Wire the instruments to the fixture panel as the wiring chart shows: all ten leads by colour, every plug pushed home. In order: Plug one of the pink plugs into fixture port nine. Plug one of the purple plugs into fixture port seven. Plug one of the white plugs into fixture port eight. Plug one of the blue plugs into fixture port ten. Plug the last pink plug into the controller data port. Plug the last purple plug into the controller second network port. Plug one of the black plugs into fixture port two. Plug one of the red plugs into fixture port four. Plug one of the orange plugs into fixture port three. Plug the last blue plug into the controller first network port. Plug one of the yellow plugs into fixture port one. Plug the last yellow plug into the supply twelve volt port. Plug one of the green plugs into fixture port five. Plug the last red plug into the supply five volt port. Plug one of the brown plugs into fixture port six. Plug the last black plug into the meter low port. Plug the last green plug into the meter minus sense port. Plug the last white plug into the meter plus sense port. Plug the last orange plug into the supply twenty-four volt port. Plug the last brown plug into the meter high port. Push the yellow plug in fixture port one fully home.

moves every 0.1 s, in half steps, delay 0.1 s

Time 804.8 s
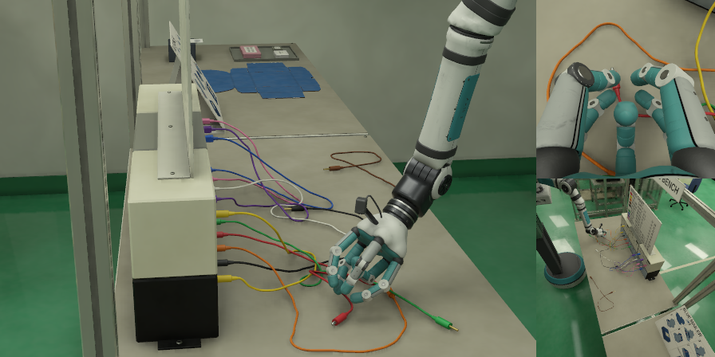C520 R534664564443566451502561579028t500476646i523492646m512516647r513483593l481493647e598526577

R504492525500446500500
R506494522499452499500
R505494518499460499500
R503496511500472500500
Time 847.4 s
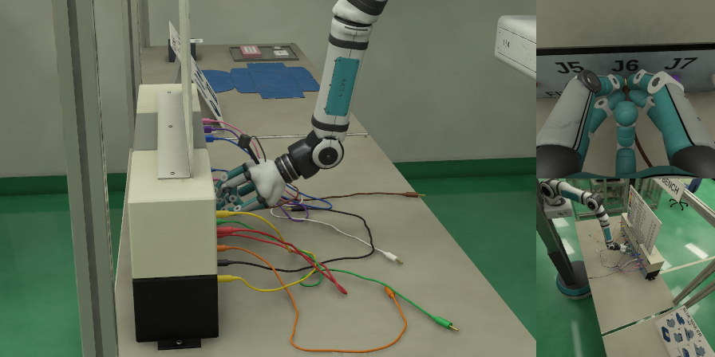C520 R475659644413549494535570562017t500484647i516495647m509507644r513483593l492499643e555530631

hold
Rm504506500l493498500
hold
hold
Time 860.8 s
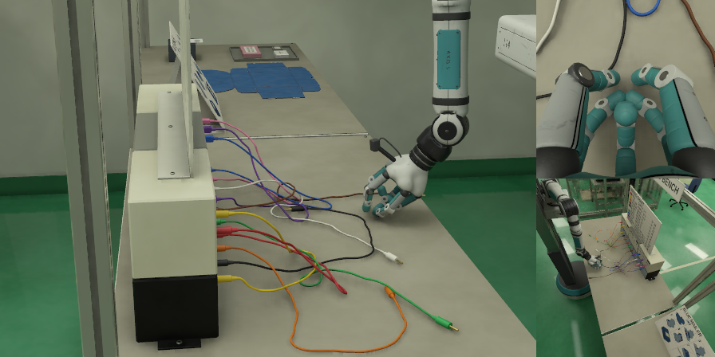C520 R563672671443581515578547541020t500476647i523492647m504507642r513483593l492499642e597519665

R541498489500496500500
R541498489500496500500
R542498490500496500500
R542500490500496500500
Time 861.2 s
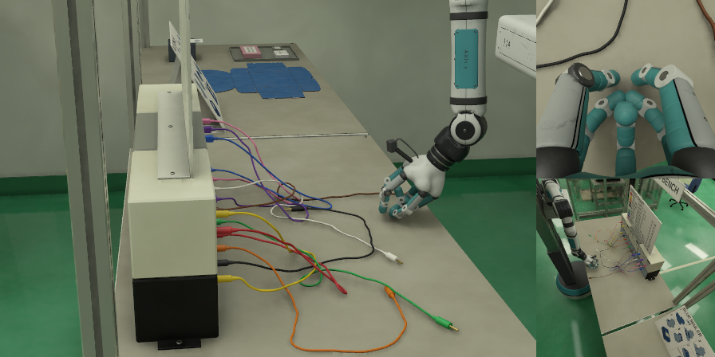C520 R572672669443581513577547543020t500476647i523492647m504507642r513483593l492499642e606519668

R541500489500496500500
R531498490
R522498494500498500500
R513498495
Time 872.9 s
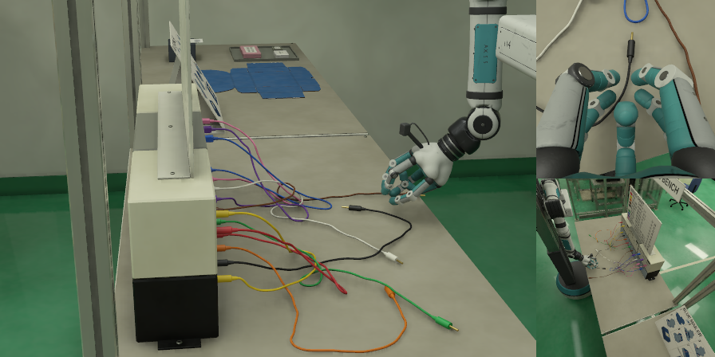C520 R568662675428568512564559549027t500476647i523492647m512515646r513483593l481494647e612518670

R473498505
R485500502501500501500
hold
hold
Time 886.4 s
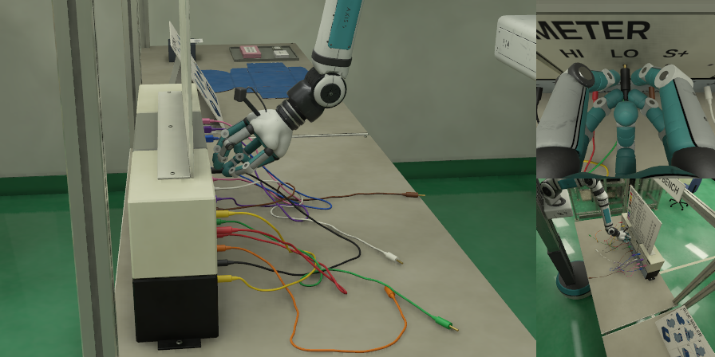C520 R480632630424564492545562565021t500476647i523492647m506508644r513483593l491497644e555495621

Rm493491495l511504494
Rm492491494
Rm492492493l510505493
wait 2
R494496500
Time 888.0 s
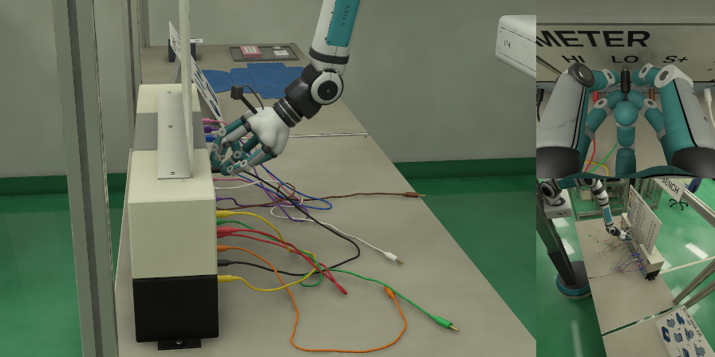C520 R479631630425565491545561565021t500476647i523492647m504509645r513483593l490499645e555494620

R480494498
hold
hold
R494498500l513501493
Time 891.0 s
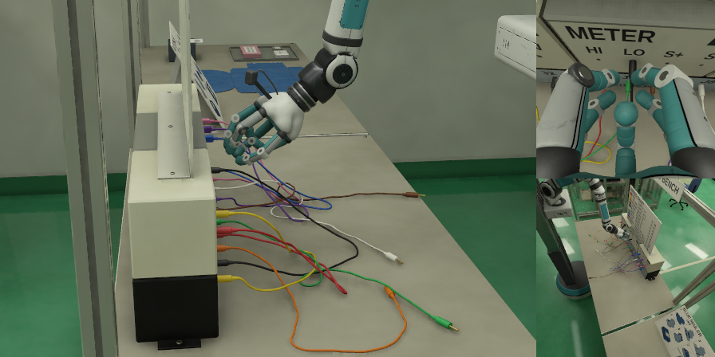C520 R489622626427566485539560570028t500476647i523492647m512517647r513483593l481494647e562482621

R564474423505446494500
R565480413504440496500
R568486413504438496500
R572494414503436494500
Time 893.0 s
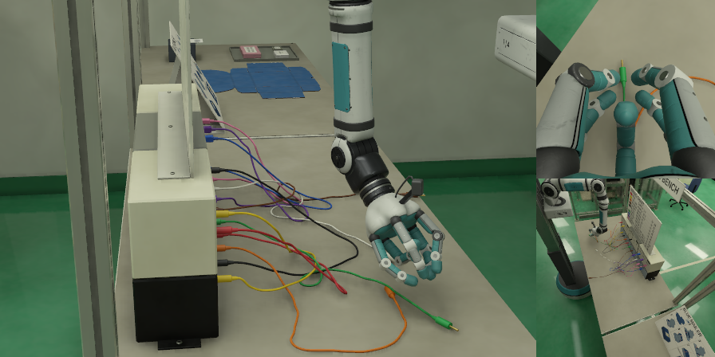C520 R567659563543565438422561510028t500476647i523492647m512517647r513483593l481494647e543518602

R501512501
R501504501
hold
hold
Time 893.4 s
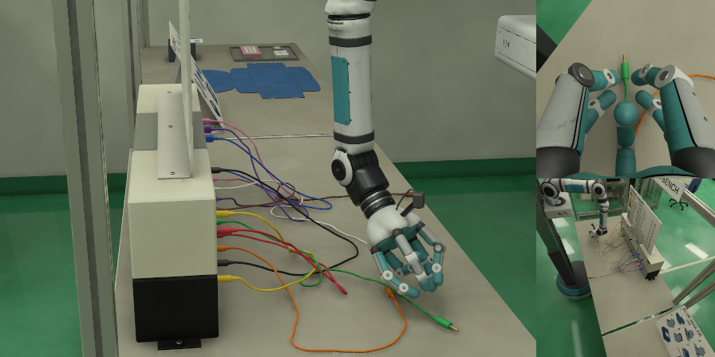C520 R567662563543565438422561510028t500476647i523492647m512517647r513483593l481494647e542519602

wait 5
R504502496500498500500
R508506488500496500500
R515510478500494500500
R520514472500494500500
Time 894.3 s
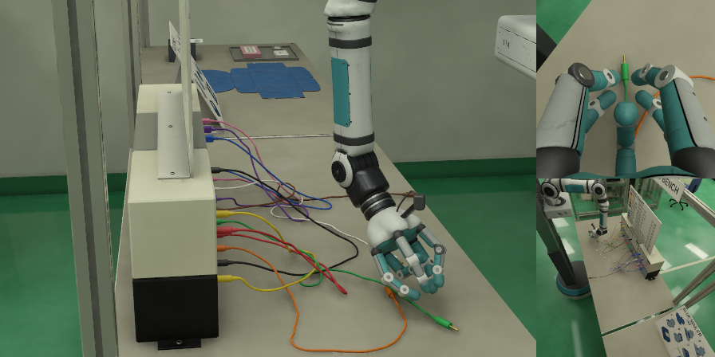C520 R568663561544565439421561509028t500476647i523492647m512517647r513483593l481494647e542521599

R522520471499494501500
R522524474499494501500
R516524480
R511524488500498500500
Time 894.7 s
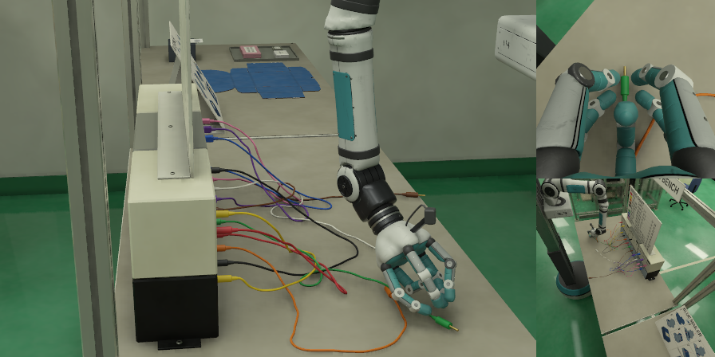C520 R572667556547565440421561505028t500476647i523492647m512517647r513483593l481494647e541524594

R504520496
R504516498
R503510500
R501508501
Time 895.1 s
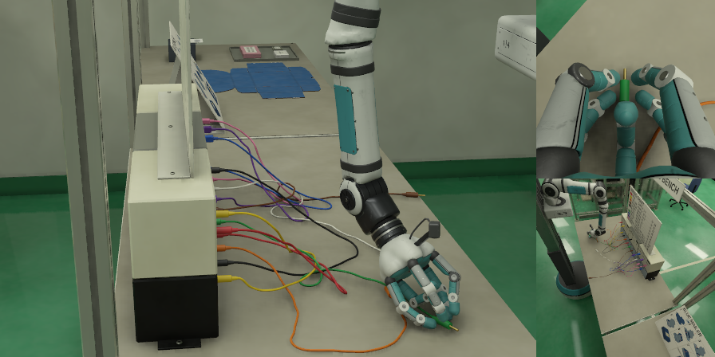C520 R573672554547565441421561504028t500476647i523492647m512516646r513483593l481493646e541529592

Rm498502501
Rm496505501l496505502
Rm494508502l493508503
Rm493510502l492509503
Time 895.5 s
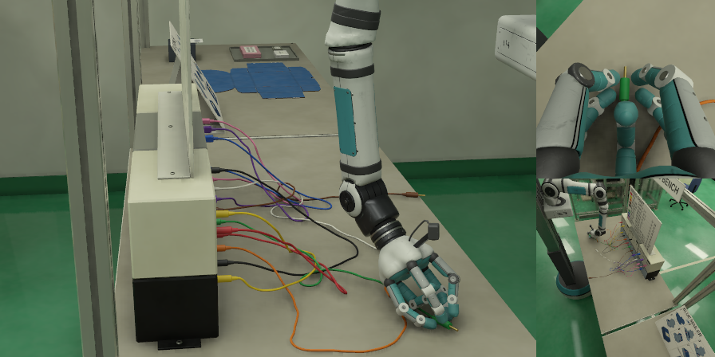C520 R573672554547565441421561504028t500476647i523492647m514514646r513483593l483491646e541530592

Rm489499500l504510500
R503506500501500501500m488491492l513508492
Rm488491492l512509492
Rm494497496l506505496
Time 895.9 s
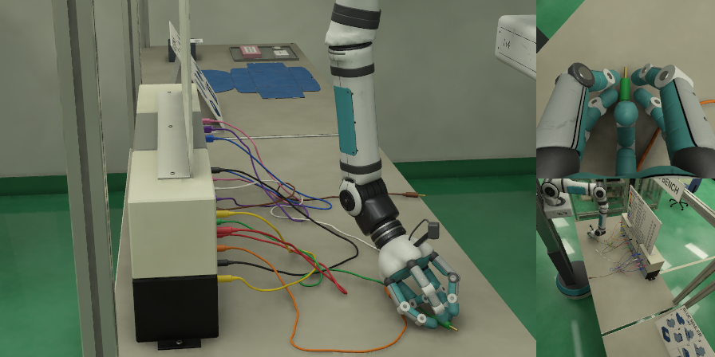C520 R573673554547565441421561504023t500476647i523492647m508510644r513483593l489496644e541530592

Rm494500498l503507497
hold
Rm494501499l504507497
Rm495500499l505507496
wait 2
Rm493491494l512504493
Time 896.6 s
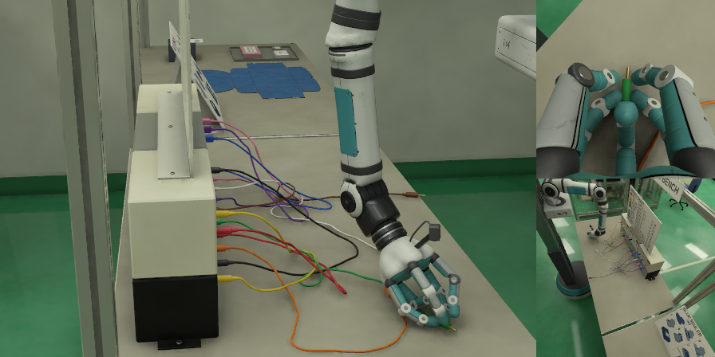C520 R573673554547566441421561504023t500476647i523492647m508510644r513483593l489496643e541530592

hold
hold
Rl509506494
hold
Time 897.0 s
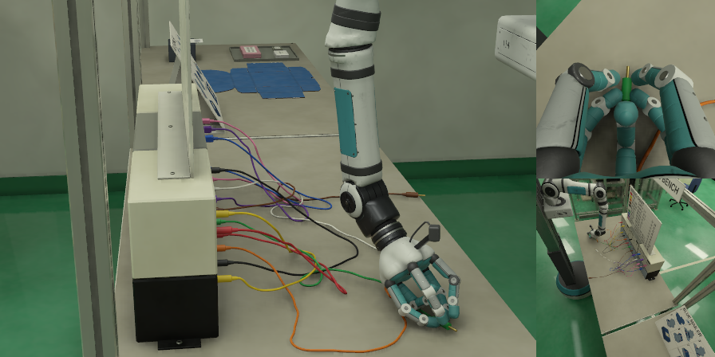C520 R573673554547566441421561504023t500476647i523492647m509508643r513483593l491495643e541530592

hold
hold
hold
hold
hold
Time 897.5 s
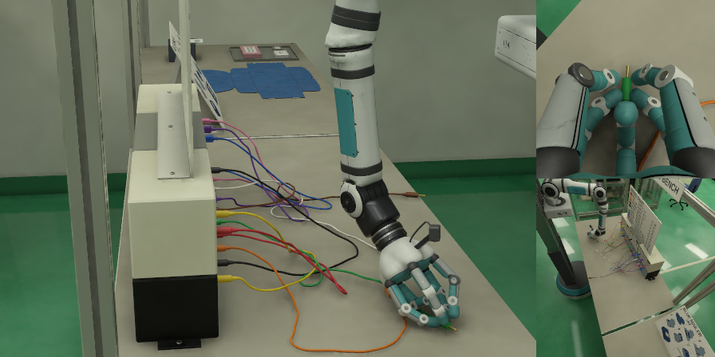C520 R573673554547566441421561504023t500476647i523492647m509508643r513483593l490495643e541530592

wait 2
R501492501
R503484500
R501476501
R501470501
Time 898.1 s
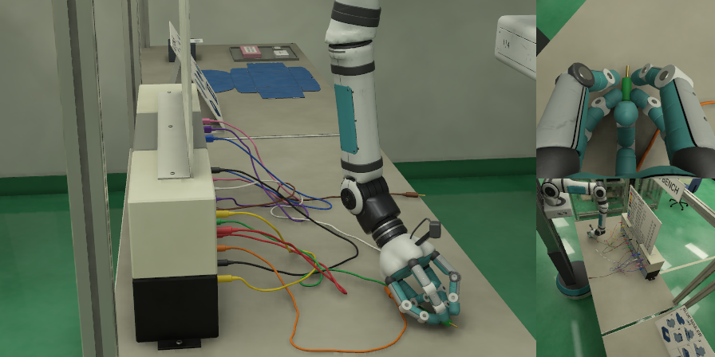C520 R573670554547566441421561504023t500476647i523492647m509508644r513483593l490495643e541527591

R501462501
R503460500
R501468501
R501480501
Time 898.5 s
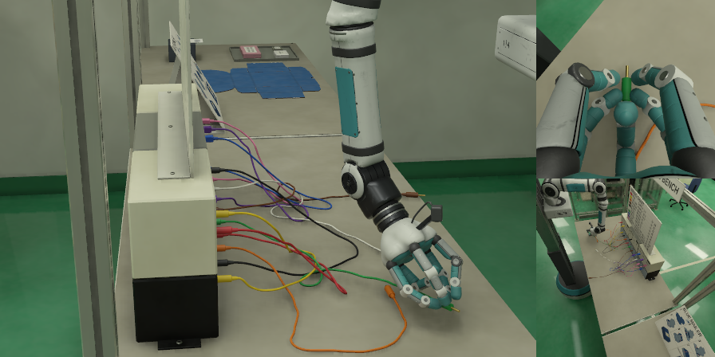C520 R573663554547566441421561505023t500476647i523492647m509508644r513483593l490495643e541521591

R501490501
hold
hold
R499490507500506500500
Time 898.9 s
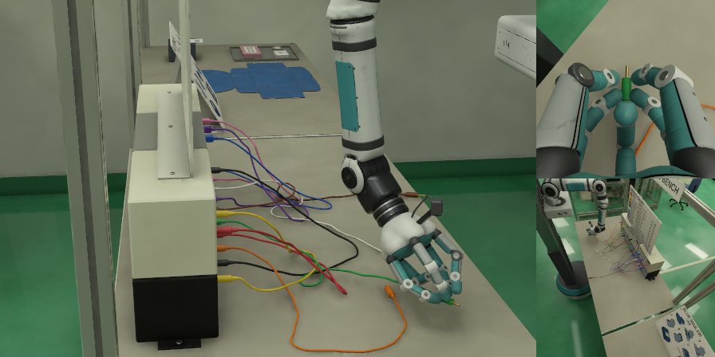C520 R573661554547566441421561504023t500476647i523492647m509508644r513483593l490495643e541519591

R494478516500516500500
R488462527500528500500
R483450539500538500500
R479440552500546500500
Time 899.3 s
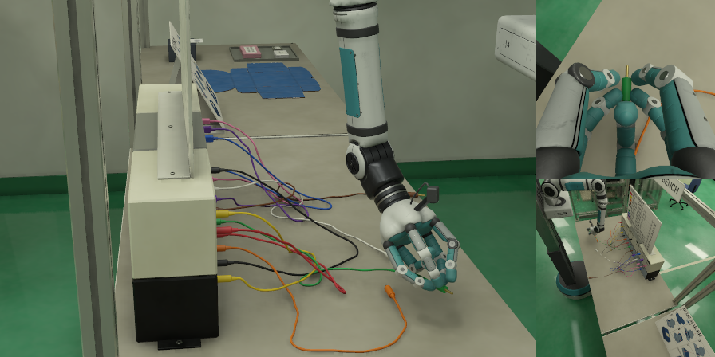C520 R570654559535566433423561520023t500476647i523492647m509508644r513483593l490495643e544511602

R474436560500554500500
R472442572499558501500
R472450577499558501500
R471458585499558499500
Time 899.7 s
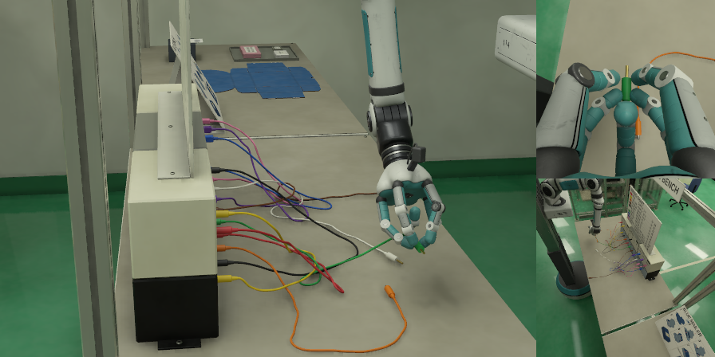C520 R562642574504566425438560550023t500476647i523492647m509508644r513483593l490495643e555499624

R471462590499558499500
R469466592500558500500
R469468589500558500500
R469470586500556500500
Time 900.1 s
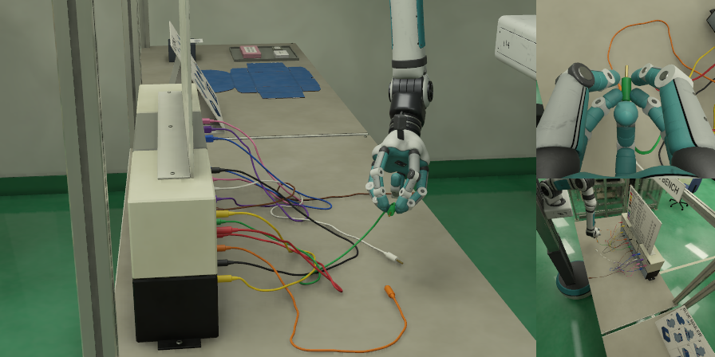C520 R554634594472565430466561571023t500476647i523492647m509508644r513483593l490495643e571491640

R466472583501552501500
R463476581501546501500
R462480576500542500500
R462480574500540500500
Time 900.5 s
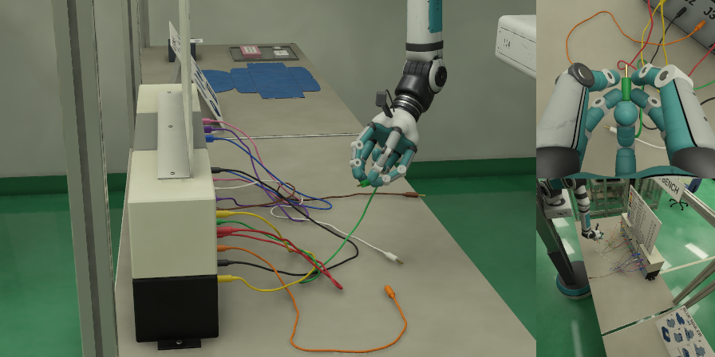C520 R546629612449566445493561579023t500476647i523492647m509508644r513483593l490495643e580486645

R460480572500540500500
R460482572501540501500
R460482569501538501500
R460484564500536500500
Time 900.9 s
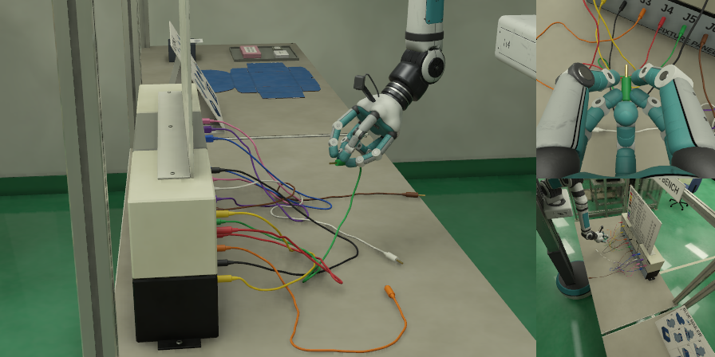C520 R536625629435565462516561577023t500476647i523492647m509508644r513483593l490495643e583483645

R457486558500532500500
R457488550501526501500
R458490545503520500500
R458490543501518499500
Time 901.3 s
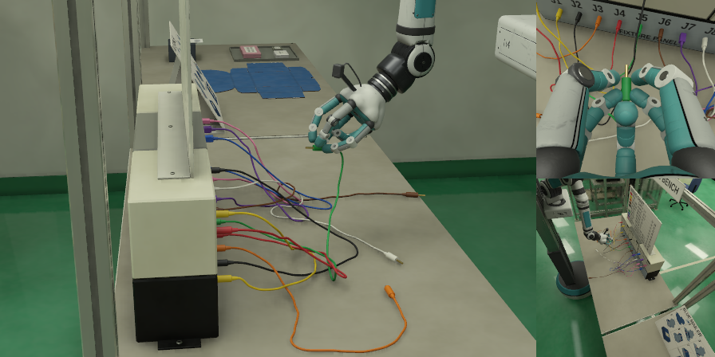C520 R527623640429566474530561573023t500476647i523492647m509508644r513483593l490495643e582482643

R458490540500516500500
R462492533501514501500
R468494528501512501500
R478494521500510500500
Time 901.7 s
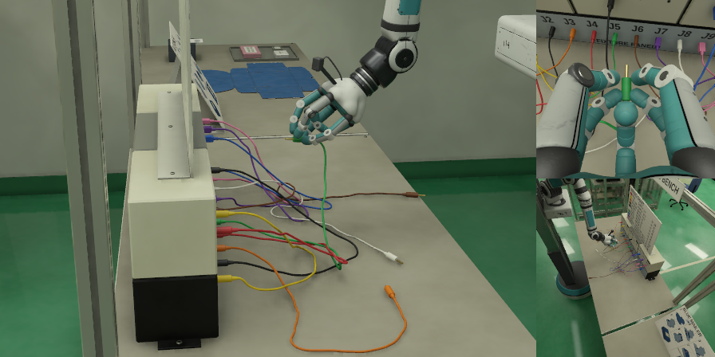C520 R517622649426566484539561569023t500476647i523492647m509508644r513483593l490495643e579481641

R489496512500506500500
R495496506
R500498500501502501500
hold
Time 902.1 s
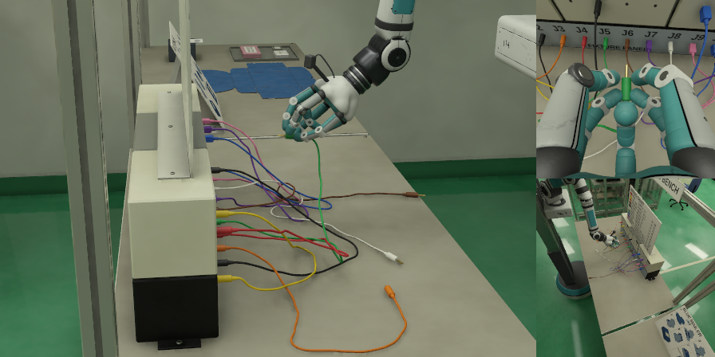C520 R515621651426566486541561568023t500476647i523492647m509508644r513483593l490495643e579482640

hold
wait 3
R503498497
hold
hold
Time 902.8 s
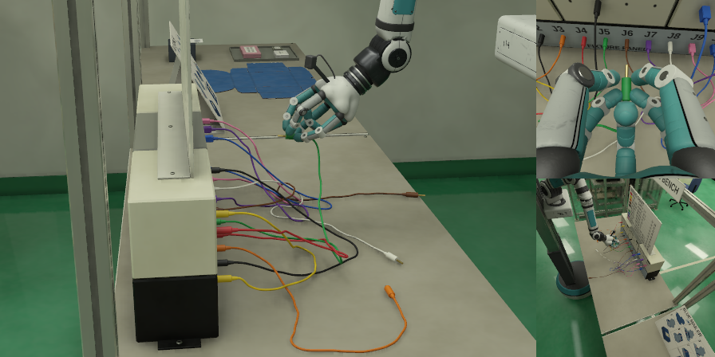C520 R515621651426566486541561568023t500476647i523492647m509508644r513483593l490495643e579482640

hold
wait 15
R496496504
R486496509
R474496517
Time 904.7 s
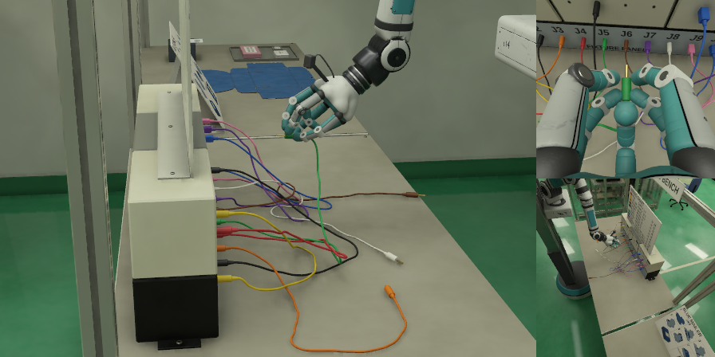C520 R514621652426565486541561568023t500476647i523492647m509508644r513483593l490495643e578482640

R463496523500502497500
R452494529
R446494532501504499500
R443498526501504499500
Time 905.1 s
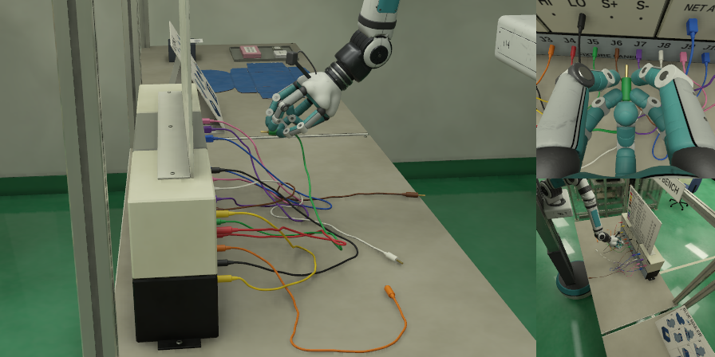C520 R503621658427567488543560567023t500476647i523492647m509508644r513483593l490495643e575484639

R443502518501502496500
R444510505501500493500
R446518494503500491500
R448528485503498491500
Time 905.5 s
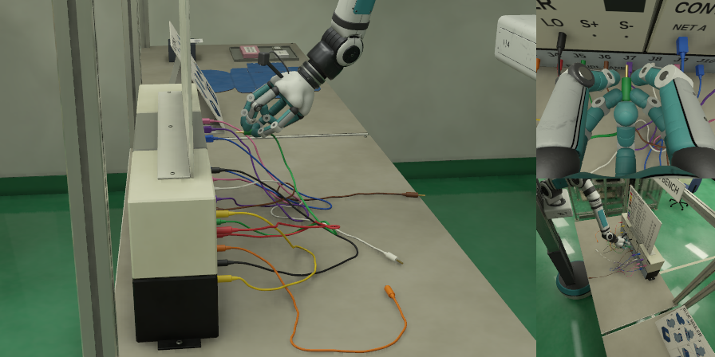C520 R490624660430570488546557567023t500476647i523492647m509508644r513483593l490495643e569489636

R451532485501498493500
R461532489
R471526493
R480516495
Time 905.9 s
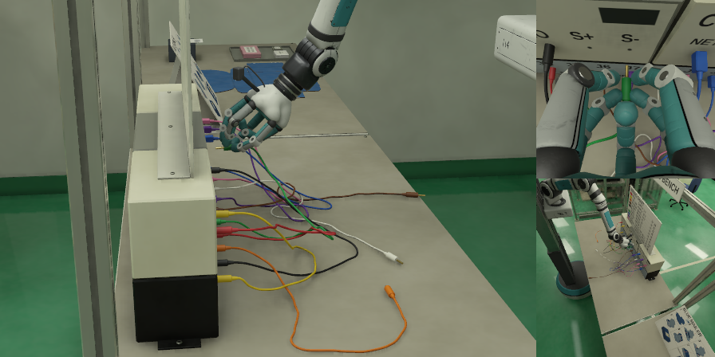C520 R482630657433573488548556568023t500476647i523492647m509508644r513483593l490495643e564495634

R489506498
hold
hold
R501496499
hold
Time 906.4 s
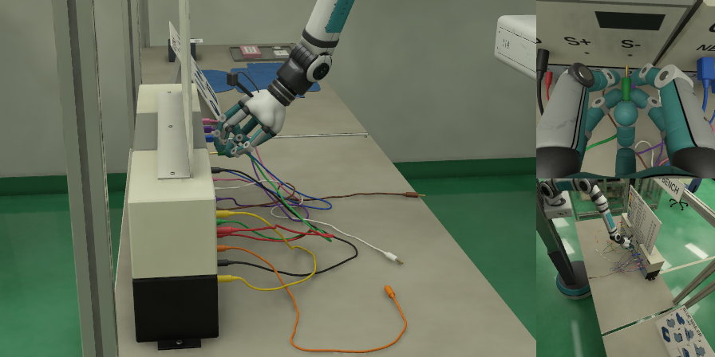C520 R479632657432573488548556568023t500476647i523492647m509508644r513483593l490495643e562498634

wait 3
R500498500500502503500
R494498500500502506500
R492498500499502507500
R489498500499502507500
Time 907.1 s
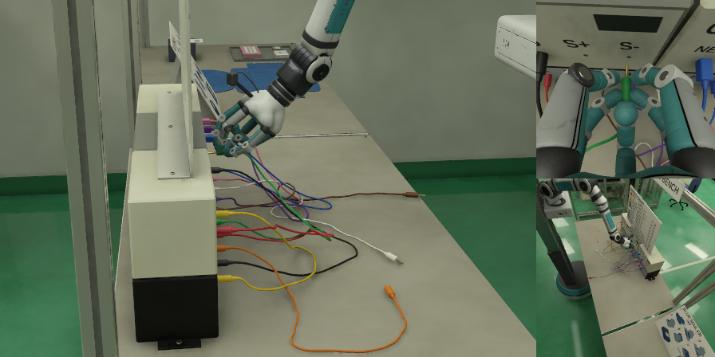C520 R479632657431571489547557568023t500476647i523492647m509508644r513483593l490495643e562498634

R490500499
R490500496
R491498497
R494496497
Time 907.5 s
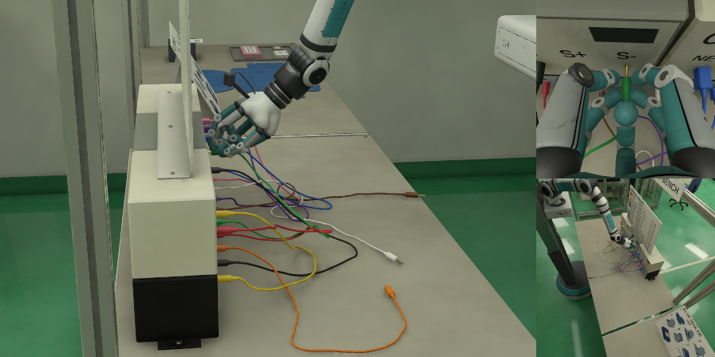C520 R476632657429569489546558567023t500476647i523492647m509508644r513483593l490495643e561500634

hold
hold
hold
R499498499499500507500
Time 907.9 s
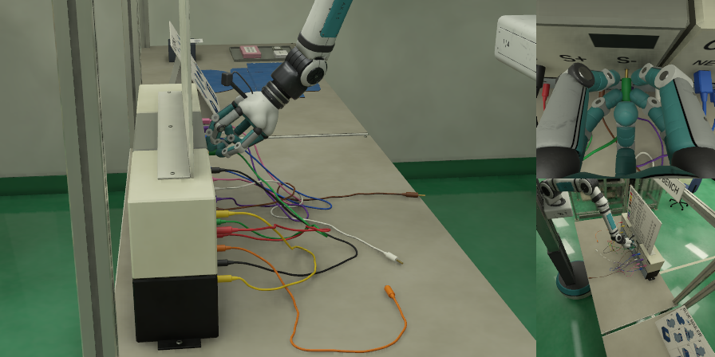C520 R475632657429569489546558567023t500476647i523492647m509509644r513483593l490496643e561500634

R497496497499500513500
R496496499498500517500
R496498499496500519500
R496500499498500517500
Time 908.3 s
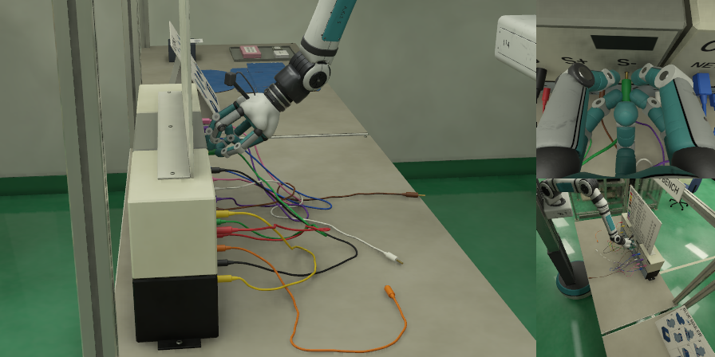C520 R474632657424564488542562566023t500476647i523492647m508509644r513483593l490496643e561502635

R494498497499500516500
R497498497499500510500
hold
hold
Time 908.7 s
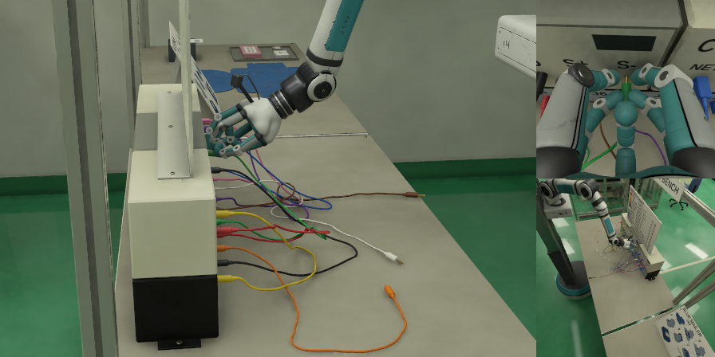C520 R473632657418555487535567565022t500476647i523492647m507508643r513483593l491497643e561506636

hold
Rm504506500l493498500
hold
Rm504506500l493498500
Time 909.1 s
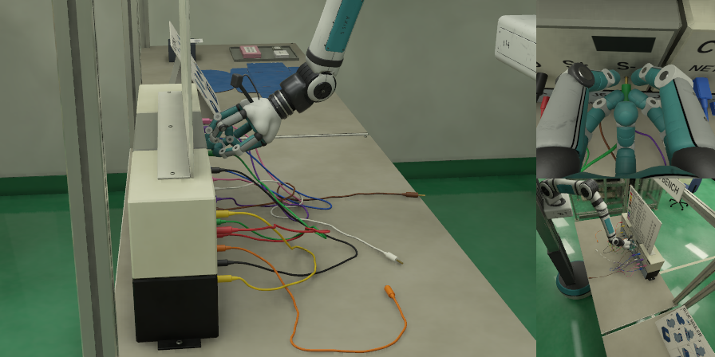C520 R473631657418555487535567565023t500476647i523492647m508510642r513483593l489497642e561506636

Rm504506500l493498500
R504498498m503505502l494498502
Rm501503503l496498503
Rm499500503l500500503
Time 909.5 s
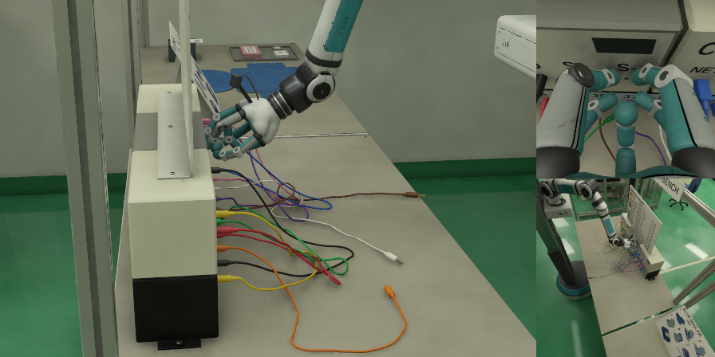C520 R473632657418555487535567565028t500476647i523492647m512516643r513483593l481494643e561506636

Rm499499502l501500502
hold
Rl500500501
Rl500500501
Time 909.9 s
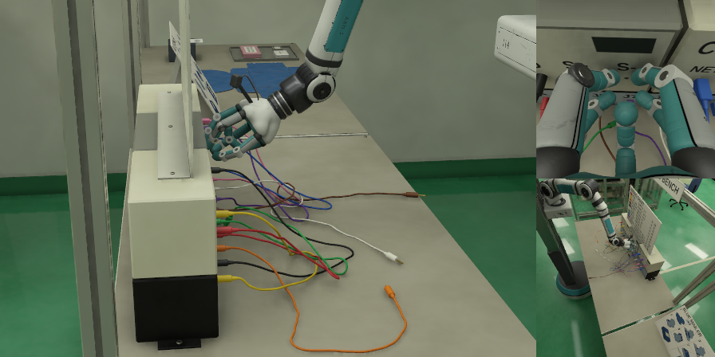C520 R473632657418555487535567565028t500476647i523492647m512517646r513483593l480494646e561506636

hold
hold
hold
hold
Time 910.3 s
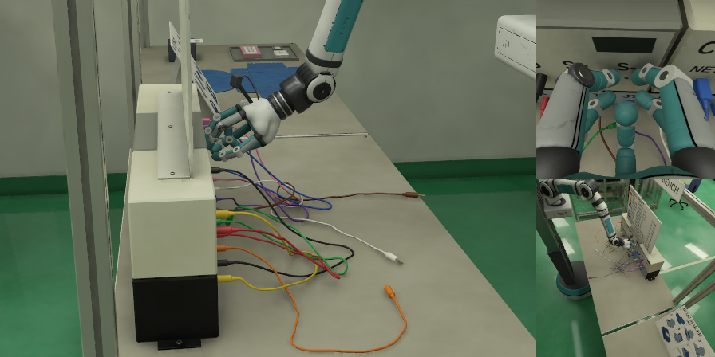C520 R473632657418555487535567565028t500476647i523492647m512516646r513483593l480494647e561506636

hold
hold
R506492500
R511486500
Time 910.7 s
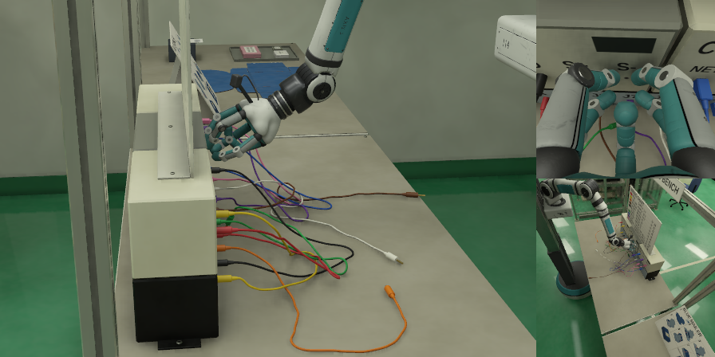C520 R473632657418555487535567565028t500476647i523492647m512516646r513483593l480494647e561506636

R524476501501500496500
R534468502501500490500
R550466500502500486500
R562470492502500486500
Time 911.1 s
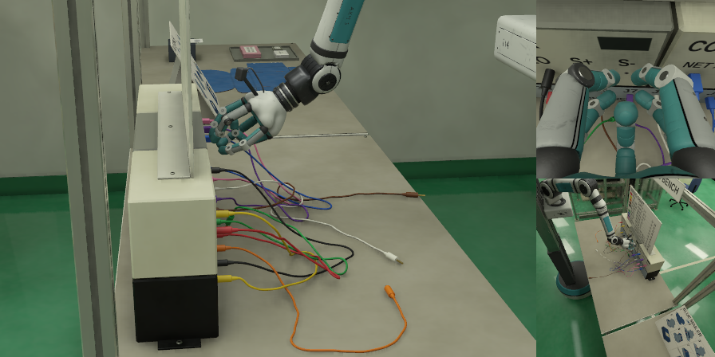C520 R478626658420559488538565566028t500476647i523492647m512516646r513483593l480494647e565496636

R573480483502502486500
R577492476501504487500
R578506469501504490500
R577518467501502493500
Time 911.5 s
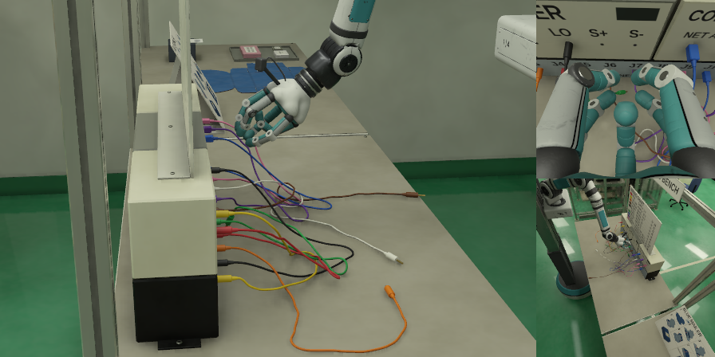C520 R494624654426567490546560566028t500476647i523492647m512516646r513483593l480494647e569487635

R572530469500502494500
R567536472500502494500
R557538477501500493500
R546534483
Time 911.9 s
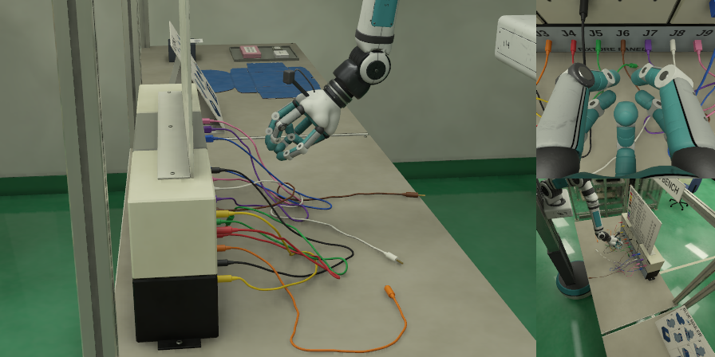C520 R509631648429570492550557565028t500476647i523492647m512516646r513483593l480494647e571488638

R533524487500500497500
R522516491500500497500
R511506494
hold
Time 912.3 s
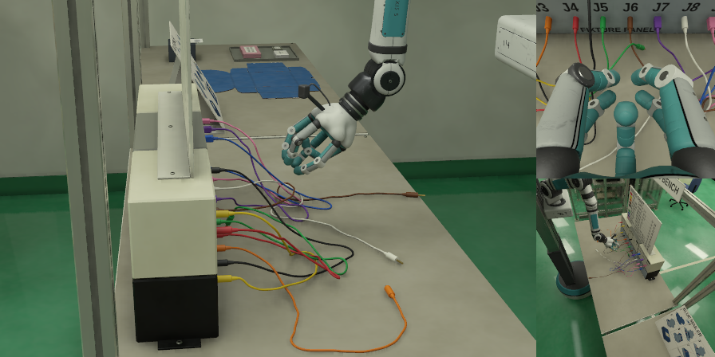C520 R516636646431572492551556565028t500476647i523492647m512516646r513483593l480494647e571491639

hold
R503498500
R500498500
R489504500
R473508502
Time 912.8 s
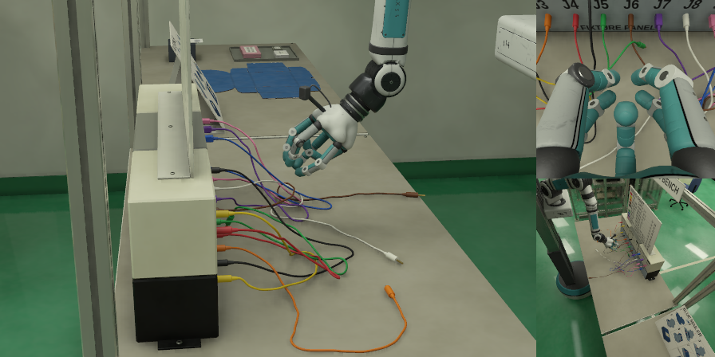C520 R515637646431572492551556565028t500476647i523492647m512516646r513483593l480494647e570491639

R458514504501502499500
R445518506501504499500
R439522507500504497500
R439522507
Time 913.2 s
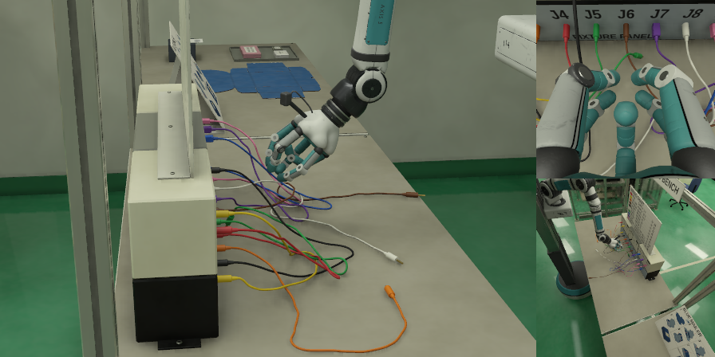C520 R503641647432573493553555564028t500476647i523492647m512516646r513483593l480494647e565496636

R449522502500504500500
R457524496501506499500
R468526490501506499500
R475526485501506499500
